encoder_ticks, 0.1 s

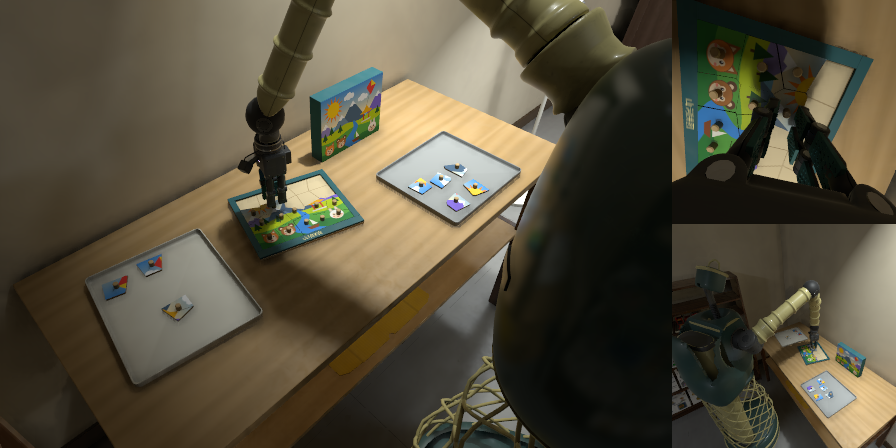R joints 123 26 3 101 -42 -25 -23, 708 -397 59, 0 0 -100, 67 -75 0, 23. Torso joints 704. Base. Camera 307 462 859, 19 -69 -69, -96 -27 0
3443,2344,2086,3200,1572,1764,1782,23,704,0,0,2048

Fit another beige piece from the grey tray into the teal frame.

3478,2342,2023,3250,1621,1803,1880,23,704,0,0,2048
